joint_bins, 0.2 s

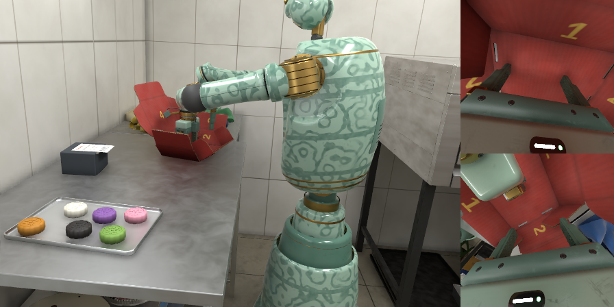R joints 82 24 -74 88 111 -118 22, 537 -106 90, 6 0 -100, 98 -21 5, 87. L joints 83 9 -89 71 106 -100 93, 534 26 15, 1 0 -100, 0 -100 0, 101. Torso joints 290. Base. Camera -152 1270 445, 36 -89 -30, -92 -39 5

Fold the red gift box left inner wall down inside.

128 128 127 128 128 128 129 204 128 128 128 128 128 128 128 234 128 128 128 128
